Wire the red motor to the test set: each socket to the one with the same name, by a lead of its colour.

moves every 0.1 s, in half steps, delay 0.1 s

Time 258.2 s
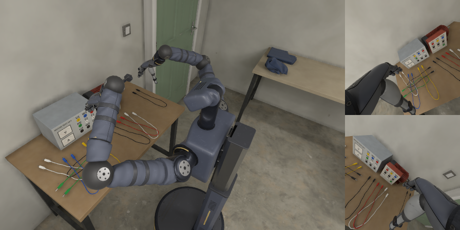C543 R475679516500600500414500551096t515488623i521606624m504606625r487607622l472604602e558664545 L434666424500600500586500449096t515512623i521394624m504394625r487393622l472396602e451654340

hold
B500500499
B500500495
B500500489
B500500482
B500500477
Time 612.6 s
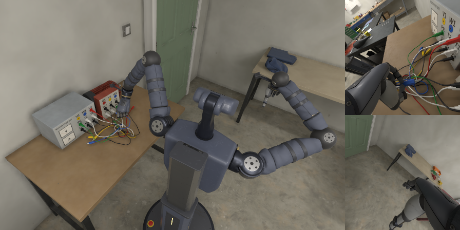C543 R642679480500600500549500587096t515488623i521606624m504606625r487607622l472604602e672664398 L433747510494599515525487596000t516463606i519447608m507454562r490457556l478458550e483636493

L514490591507524495500e495508506
L511492578507520495500
L510494564508516496500
L508494547505514497500
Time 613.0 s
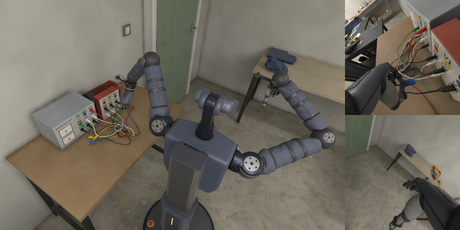C543 R642679480500600500549500587096t515488623i521606624m504606625r487607622l472604602e672664398 L436745528500598520539481590000t516463606i519447608m507454562r490457556l478458550e482638495

L505496532504510498500
L503498518
hold
hold
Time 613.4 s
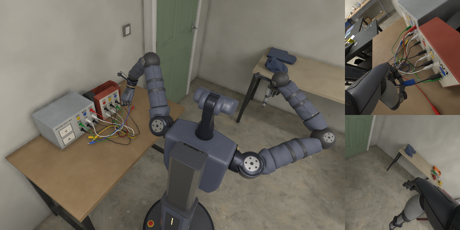C543 R642679480500600500549500587096t515488623i521606624m504606625r487607622l472604602e672664398 L437744533502598522543480588000t516463606i519447608m507454562r490457556l478458550e482639495

L500500500
hold
L495500503
L487500507
L479500514500498503500
L474500520501496506500
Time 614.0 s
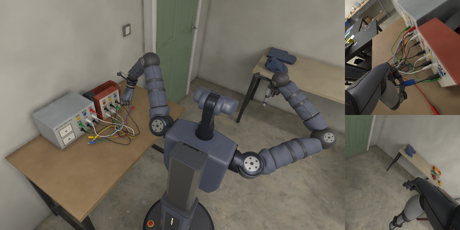C543 R642679480500600500549500587096t515488623i521606624m504606625r487607622l472604602e672664398 L435744534501598522542480588000t516463606i519447608m507454562r490457556l478458550e480641496

L470500522502494504500
L468500523502494504500
L470500522
L475500518
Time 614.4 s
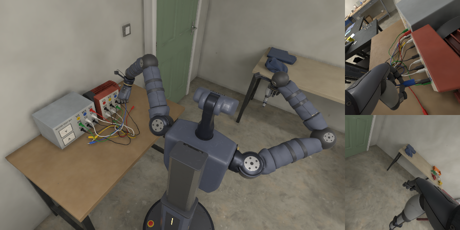C543 R642679480500600500549500587096t515488623i521606624m504606625r487607622l472604602e672664398 L429744538498597523540480590000t516463606i519447608m507454562r490457556l478458550e479644499

L482500513
L487500510
L492500507
hold
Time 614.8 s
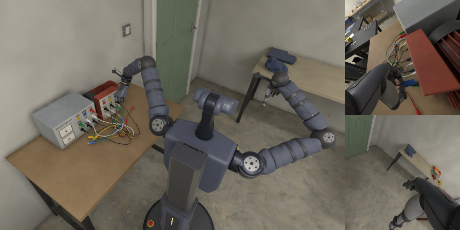C543 R642679480500600500549500587096t515488623i521606624m504606625r487607622l472604602e672664398 L424744541497597523540480590000t516463606i519447608m507454562r490457556l478458550e476648500

hold
Lm500501501
hold
L497500503t503487493i502512492
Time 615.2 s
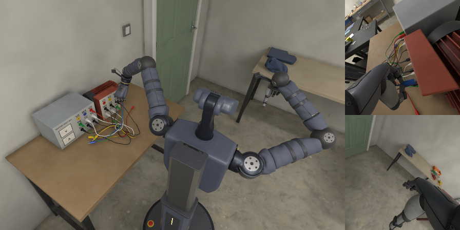C543 R642679480500600500549500587096t515488623i521606624m504606625r487607622l472604602e672664398 L424744542497597523540480590000t516463606i519447608m507455563r490457556l478458550e476648500

L495498506i503513492
L491498508t504485492i503514491
L488500511t504482489i503516488
L487502513t504480487i504519486
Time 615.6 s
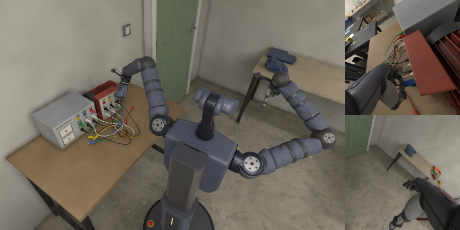C543 R643679480500600500549500587096t515488623i521606624m504606625r487607622l472604602e672664398 L423744543497597523539480590000t516462606i519447608m507455563r490457556l478458550e475649501

L487502513502498501500t505477485i505521484e486510502
L487500513502496501500t506476482i505523481
L486500514500496500500t507474480i506525478
L486500514500498500500
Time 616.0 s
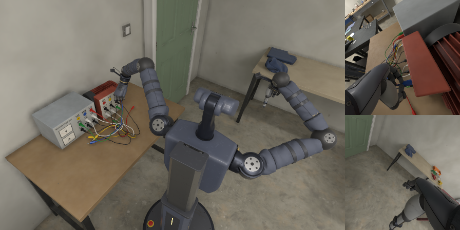C543 R643679480500600500549500587096t515488623i521606624m504606625r487607622l472604602e672664398 L422744544496597522537480591000t515461605i519447608m507455563r490457556l478458550e473651502

L488500511
L490498510502500501500
hold
hold
L495500503500506500500t508477482i506524480m500500501r500500501l501501501
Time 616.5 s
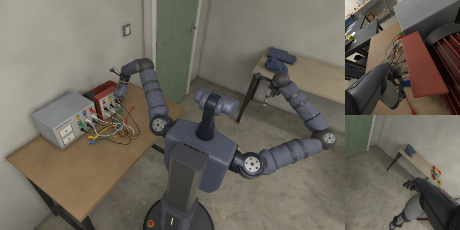C543 R643679480500600500549500587096t515488623i521606624m504606625r487607622l472604602e672664398 L422744544496597522536480591000t514460605i519446608m507455563r490457556l478458550e473651502

L500500497500508500500t505488492i503512490m500501505r500501504l500500503
L500500497500506500500t504503500i500497498m500501509r500502508l501502506
Lt503507501i499491501m500501505r500501506
Lt503508501i499490501m500500502r500500503l500501503
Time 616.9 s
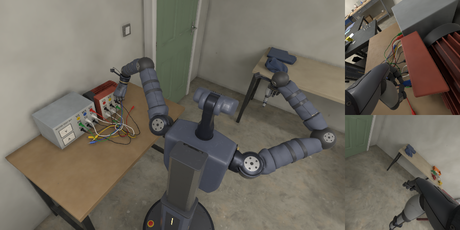C543 R642679480500600500549500587096t515488623i521606624m504606625r487607622l472604602e672664398 L422744544497597523539480590000t516463606i519445606m507457570r490459562l478459555e474650501

Lt502507501m500500502r500500502l500500502
L500498497t501503500i500498500m499500504r500500502
L505486497t499500500i500501500l500500502
L512472492500498500500t499498500m500500502r500500501
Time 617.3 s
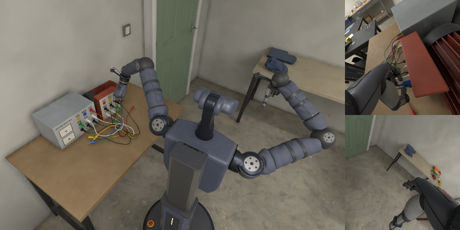C543 R642679480500600500549500587096t515488623i521606624m504606625r487607622l472604602e672664398 L422744543497597523539480590008t518470606i518437608m506457573r490459565l478460558e474649500

L528466481497490500500r500501501
L535466469495478503500t500499500l501501501
L516476451492470504500
L492488437492466504500
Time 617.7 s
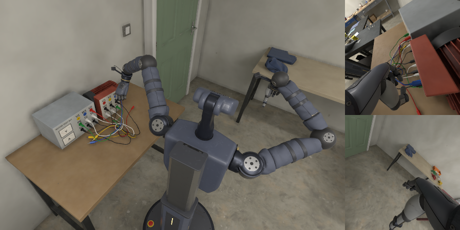C543 R642679480500600500549500587096t515488623i521606624m504606625r487607622l472604602e672664398 L427737538493598520530483594006t517468607i518438608m506457574r490460566l478461559e479643498

L475496426490464502500e486490489
L468498418489464504500e482492488
L469500414489464504500
L472500413491462505500
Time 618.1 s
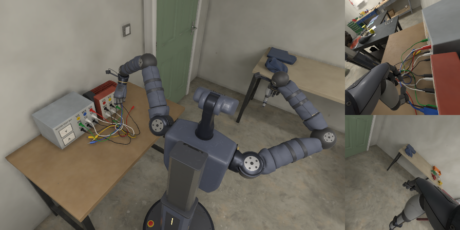C543 R642679480500600500549500587096t515488623i521606624m504606625r487607622l472604602e672664398 L421736522486599510504490599006t518468606i518438608m506457574r490460566l479461560e476641496

L471502415491462505500
L470508417489464504500
L470522419490468502500e468512495
L473538425493472502500e463518498
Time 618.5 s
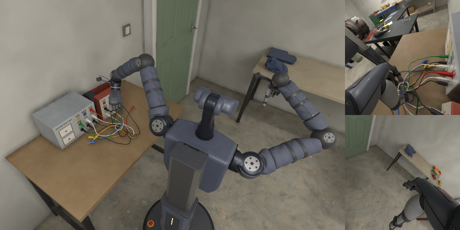C543 R643679480500600500549500587096t515488623i521606624m504606625r487607622l472604602e672664398 L415737503482598499478497597006t518468606i518438608m506457574r490460566l479461560e472643495

L479550440495480503500e466526504
L485552457496488502500
L493544474497492500500
L495530483499494502500
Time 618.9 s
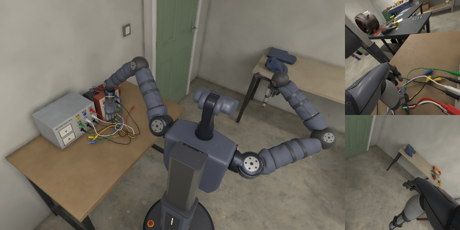C543 R642679480500600500549500587096t515488623i521606624m504606625r487607622l472604602e672664398 L411746492481598494466499594006t518468606i518438608m506457574r490460566l479461560e466647495

L498516493
hold
hold
L500498500
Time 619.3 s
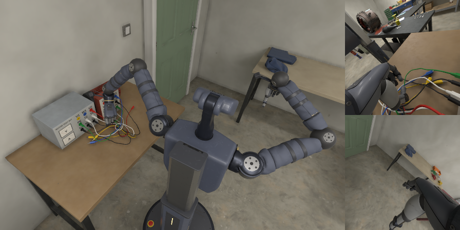C543 R642679480500600500549500587096t515488623i521606624m504606625r487607622l472604602e672664398 L410751490481598493463500593006t518468606i518438608m506457574r490460566l479461560e464650496

hold
hold
L495510491497504500500t500496500i500505500
L491518482493508502500
L489524478492510504500i500505500
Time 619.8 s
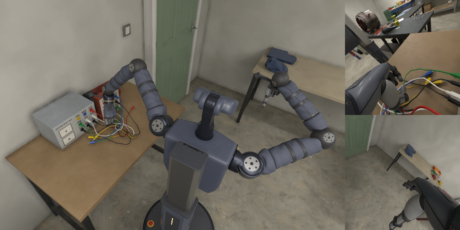C543 R642679480500600500549500587096t515488623i521606624m504606625r487607622l472604602e672664398 L410752488480598492465501594003t518466607i518440608m506457574r490460566l479461560e464650497

L488524477492510504500t500498500
L489526476490510502500
L489526476490510502500
L489526478492508504500t500498498i501505498m500500499r500500499l500500499
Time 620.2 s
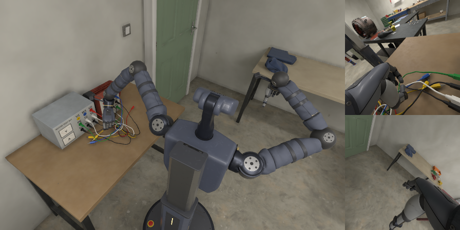C543 R642679480500600500549500587096t515488623i521606624m504606625r487607622l472604602e672664398 L407758483477596486473507596000t518463607i518443608m506457574r490460566l479461560e464656500

L488528483492506504500t500499500i500501500m500499500r501500500l501500500
L490532487490506502500t501497498i501504498r500500499l500500499
L490534490490504502500t500500501i500498501m500500501r500500501l500500501
L492536491490504502500
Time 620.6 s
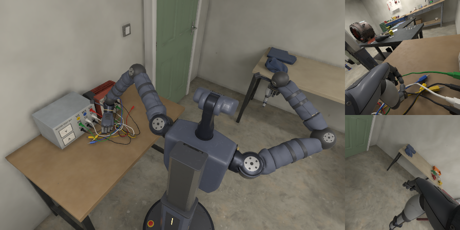C543 R642679480500600500549500587096t515488623i521606624m504606625r487607622l472604602e672664398 L405764480474595481476513596000t518461605i519447607m507456574r490460565l479461559e463661502

L491534495492504504500
L489524507499504504500
L485514522508502506500e491506498
L487508528513500506500
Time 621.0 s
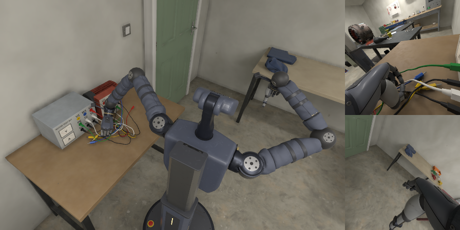C543 R642679480500600500549500587096t515488623i521606624m504606625r487607622l472604602e672664398 L402770480471593479478515596000t518462606i519444608m507457574r490460566l479461560e461668505

L491504531516500505500
L492502529516500505500
L494502526515500504500
L497500516510500503500
